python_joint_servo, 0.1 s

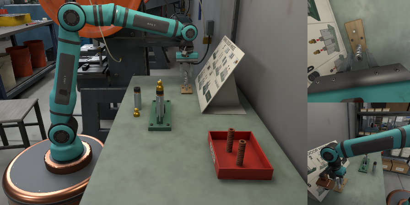R joints -12 9 96 0 75 -77, 730 142 78, 0 0 -100, -100 2 0, 39. Camera 609 -1116 498, -4 91 -42, 100 4 -2
arm.servo_j([-0.210, 0.159, 1.668, -0.003, 1.309, -1.343])
arm.gripper.move(0.039)

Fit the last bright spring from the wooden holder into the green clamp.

arm.gripper.move(0.000)
